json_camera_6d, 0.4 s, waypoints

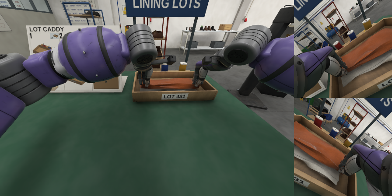R 230 -72 460, 0 69 73, -2 -73 69, 0, tips 16 37 125, 22 50 125, 4 49 126, -13 47 121. L -2 -69 455, 0 69 73, 3 73 -69, 0, tips 15 -37 126, 23 -52 126, 3 -53 126, -13 -47 122. Base. Camera 271, 0 -80 -60
{"right": {"position": [0.230, -0.072, 0.460], "rotation": [-1.000, 0.017, -0.016, -0.023, -0.726, 0.687], "gripper": 0.000, "thumb": [0.016, 0.037, 0.125], "index": [0.022, 0.050, 0.125], "middle": [0.004, 0.049, 0.126], "ring": [-0.013, 0.047, 0.121]}, "left": {"position": [-0.002, -0.069, 0.455], "rotation": [1.000, -0.016, 0.019, 0.025, 0.728, -0.685], "gripper": 0.000, "thumb": [0.015, -0.037, 0.126], "index": [0.023, -0.052, 0.126], "middle": [0.003, -0.053, 0.126], "ring": [-0.013, -0.047, 0.122]}, "base": [0.000, 0.000, 0.000]}

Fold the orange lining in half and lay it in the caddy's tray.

{"right": {"position": [0.231, -0.050, 0.449], "rotation": [-1.000, 0.011, -0.022, -0.022, -0.747, 0.664], "gripper": 0.000, "thumb": [0.017, 0.057, 0.117], "index": [0.020, 0.038, 0.121], "middle": [0.004, 0.044, 0.123], "ring": [-0.013, 0.047, 0.121]}, "left": {"position": [-0.002, -0.047, 0.444], "rotation": [1.000, -0.017, 0.018, 0.025, 0.749, -0.663], "gripper": 0.000, "thumb": [0.017, -0.060, 0.118], "index": [0.020, -0.038, 0.120], "middle": [0.004, -0.046, 0.123], "ring": [-0.013, -0.047, 0.122]}, "base": [0.000, 0.000, 0.000]}
